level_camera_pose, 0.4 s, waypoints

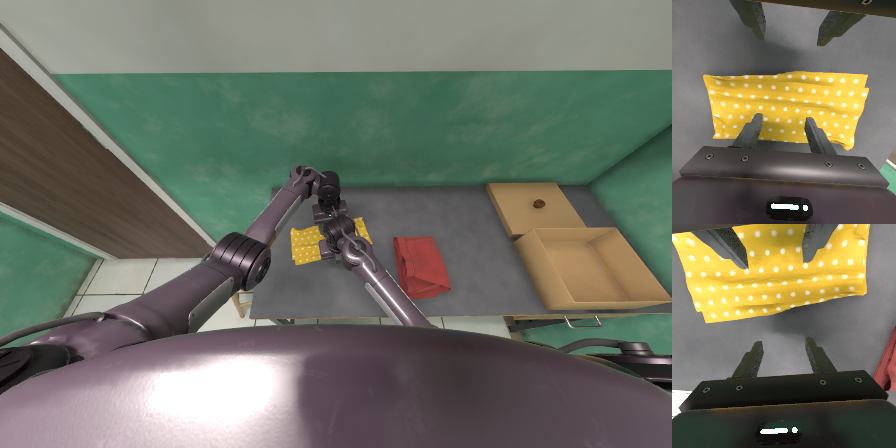R 6 696 298, -1 100 7, 98 -1 20, 60. L -17 695 408, 2 99 -11, -98 0 -20, 61. Base. Head 0 58. Camera 771, 0 85 53, 100 0 0
R501674324499600507598499520060 L496674352502599489402500480061 B500500500 E500500

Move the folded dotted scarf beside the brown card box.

R502674324499600507598499519060 L496673351502599490402500480061 B514504501
